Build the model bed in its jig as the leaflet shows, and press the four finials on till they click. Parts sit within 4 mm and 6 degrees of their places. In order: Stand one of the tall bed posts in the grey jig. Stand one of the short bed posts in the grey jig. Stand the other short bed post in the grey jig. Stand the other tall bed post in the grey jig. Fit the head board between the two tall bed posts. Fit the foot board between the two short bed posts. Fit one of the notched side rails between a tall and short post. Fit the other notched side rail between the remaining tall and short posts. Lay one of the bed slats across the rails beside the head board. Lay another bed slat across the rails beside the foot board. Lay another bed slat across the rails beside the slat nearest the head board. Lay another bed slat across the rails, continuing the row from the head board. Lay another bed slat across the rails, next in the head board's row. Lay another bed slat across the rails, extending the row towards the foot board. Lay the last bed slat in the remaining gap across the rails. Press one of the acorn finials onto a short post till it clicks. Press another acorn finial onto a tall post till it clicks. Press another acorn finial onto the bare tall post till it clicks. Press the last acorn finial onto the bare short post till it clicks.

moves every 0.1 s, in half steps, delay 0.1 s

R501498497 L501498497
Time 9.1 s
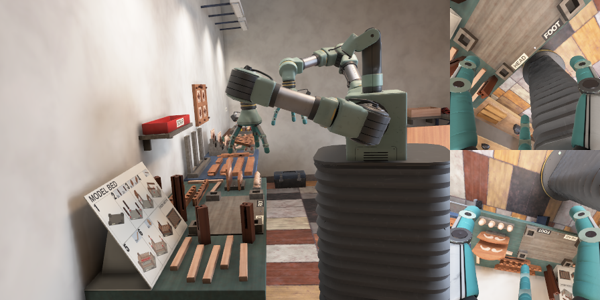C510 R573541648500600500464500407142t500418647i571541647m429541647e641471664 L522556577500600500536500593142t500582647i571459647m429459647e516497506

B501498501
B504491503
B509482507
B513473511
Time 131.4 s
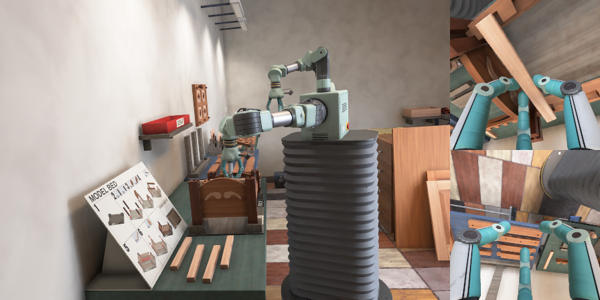C510 R575541771500600500455500410052t500466647i529517647m470517647e645471780 L501598625497600506489506401020t500522647i512489644m487489644e519530554

L502502495499500494500
L501502493
L500500491
L500500496
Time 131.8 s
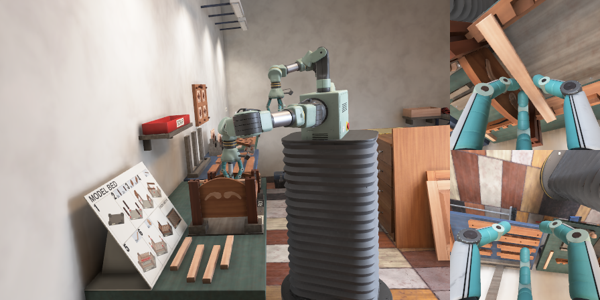C510 R575541771500600500456500410052t500466647i529517647m470517647e645471780 L501599625500600506489506401020t500522647i512489644m488489644e519531554

L500502500
L501506502
L502508504
L502506504
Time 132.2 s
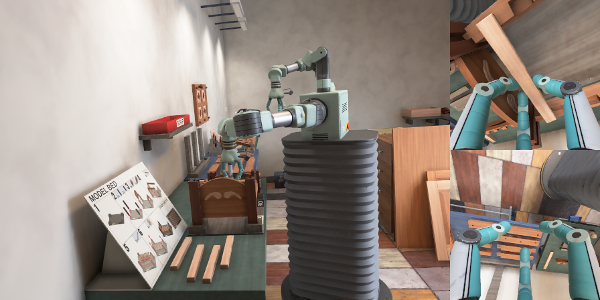C510 R575541771500600500456500410052t500466647i529517647m470517647e645471780 L501600624500600506489506401020t500522647i512489644m488489644e519531554

hold
hold
hold
Lt500495498i498503499m501503499
L502498499500502500500t500500499i499500500m501500500
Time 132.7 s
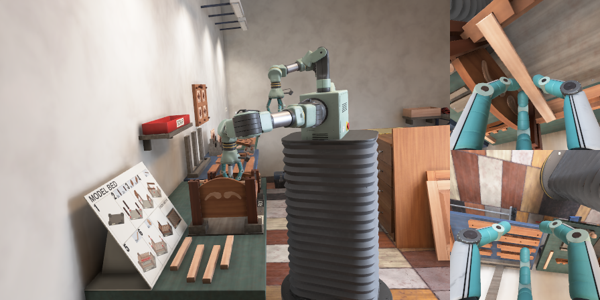C510 R575541771500600500456500410052t500466647i529517647m470517647e645471780 L501601625500600506489506401020t500522647i511489644m488489644e519531554

Lt500502500i501499500m499499500
Lt500502500i503499500m497499500
Lt500503500i504499500m496498500
Lt500504500i504498500m496498500
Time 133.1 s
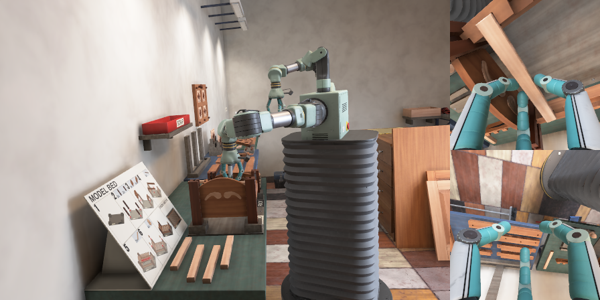C510 R575541771500600500455500410052t500466647i529517647m470517647e645471780 L501601625500600506488506401024t500525647i513488644m487488644e519531554

Lt500502500
Li505499501m497499501
Li506499502m495500502
Li506500502m494500502
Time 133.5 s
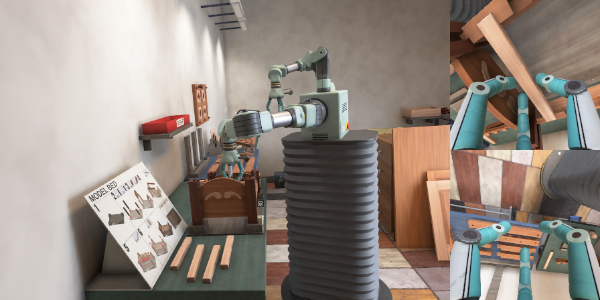C510 R575541771500600500456500410052t500466647i529517647m470517647e645471780 L501601625500600506488506401032t500528647i517486645m483486644e519531554

Li505500501m495500502
Lm496500501
hold
hold
L504470498500504500500
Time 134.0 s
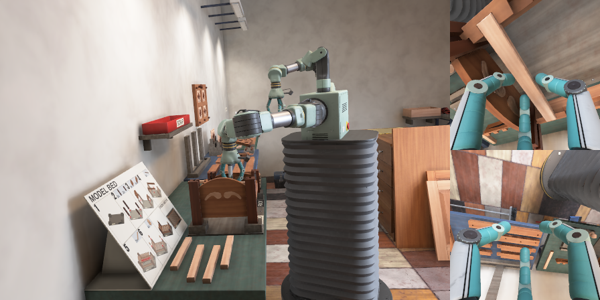C510 R575541771500600500456500410052t500466647i529517647m470517647e645471780 L501601625500600506489506401038t500528647i523486646m477487646e519531554

L503438496499508503500t500504500i504498501m496498501
L502404486499518503500t500506500i506497501m494497501
L503390470499528503500i506497500m495497500
L500388437499538503500
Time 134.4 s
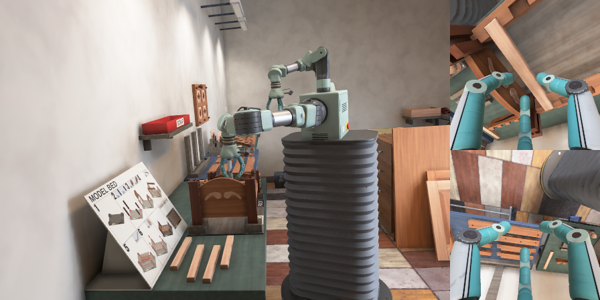C510 R575541771500600500456500410052t500466647i529517647m470517647e645471780 L501593624500600505484505401044t500531647i526485647m474485647e520529553

L500400404497544504500
L498426374497544504500
L496452357497542504500
L497470350497540504500
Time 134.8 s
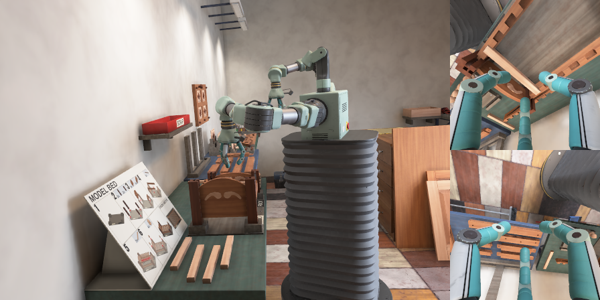C510 R575541771500600500456500410052t500466647i529517647m470517647e645471780 L500575609499600505460504408051t500534647i529483646m471483646e531526543

L496476348497540504500
L496478348497538504500
L495480346497538504500e575534467
L495480346496538504500e570520470
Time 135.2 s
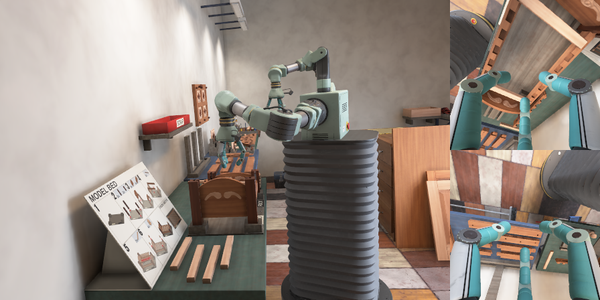C510 R575540771500600500455500410052t500466647i529517647m470517647e645471780 L499570583498600505439503420051t500534647i529483646m471483646e548532532

Re497498499 L495480346496538504500e565494474
Re497500499 L497480345495538503500e563468478
L496478343493538504500
L495480346493538504500
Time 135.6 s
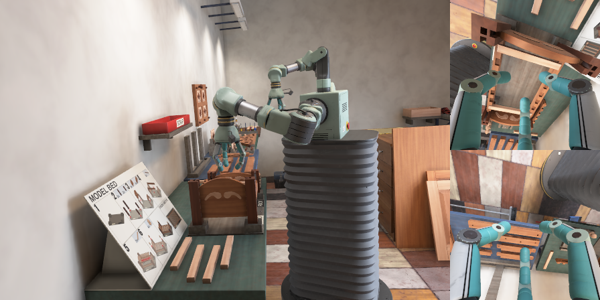C510 R575541771500600500456500410052t500466647i529517647m470517647e645471780 L498567556497600505423501436051t500534647i530483646m471483646e561533527

L494488347494540505500
L495516355496546504500
L497548368494550505500e509502496
Re498500501 L500590400494550505500e512524496
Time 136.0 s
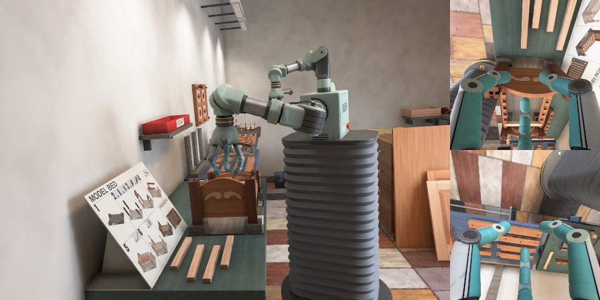C510 R575540771500600500456500410052t500466647i529517647m470517647e644471780 L497566529496600503410497457051t500534647i530483646m471483646e567528525

Re498500501 L499622436493548504500e512538496
L501644470495544503500e511544499
L502646490495540503500e509544500
L503638501496536504500e504538500
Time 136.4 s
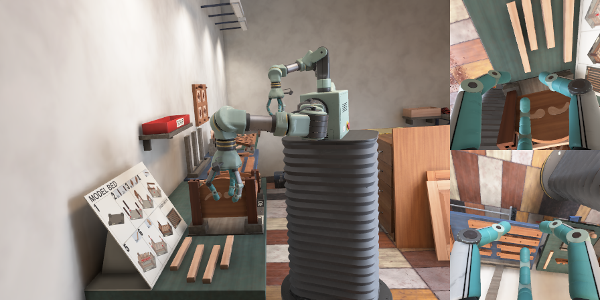C510 R575540771500600500456500410052t500466647i529517647m470517647e644471780 L496585514495600502401495485051t500534647i530483646m471483646e569533525

L503622501496530504500e501532502
L503600501497524504500e495526503
L503574501499518503500e493522504
L501542502499512503500
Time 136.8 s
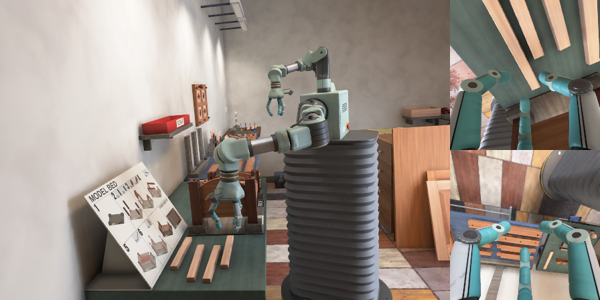C510 R575541771500600500456500410052t500466647i529517647m470517647e645472780 L496609514493600501400493505051t500534647i530483646m471483646e569539525

L503516501
L503502501
hold
hold
